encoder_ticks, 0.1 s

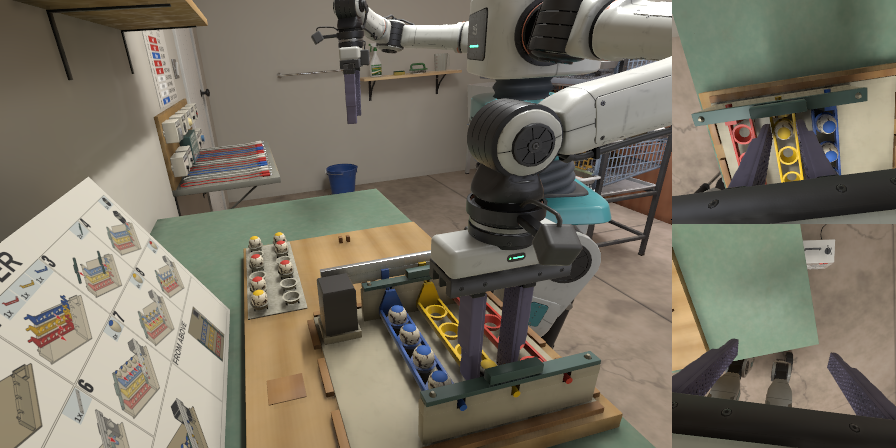R joints 95 28 -79 101 -83 102 -106, 430 -95 247, 0 0 -100, 0 -100 0, 128. L joints 102 115 -113 99 -97 79 -84, 222 622 61, 0 0 -100, 94 34 0, 35. Torso joints 386. Base. Camera 323 987 396, 15 -91 -39, -99 -13 -7
3129,2370,1151,3199,1105,3213,843,128,3214,3354,761,3172,943,2948,1092,35,386,0,0,2048

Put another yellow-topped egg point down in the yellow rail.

3129,2370,1151,3199,1105,3213,843,128,3214,3354,761,3173,943,2949,1092,35,386,0,0,2048
